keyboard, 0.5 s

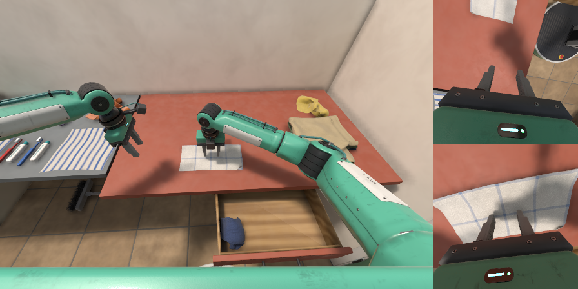R -22 596 480, 1 100 -1, 100 -1 0, 46. L -282 469 402, 18 98 2, 6 1 -100, 46. Base. Head 0 48. Camera 1445, 0 75 67, 100 0 0

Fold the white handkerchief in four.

R> f16 x3
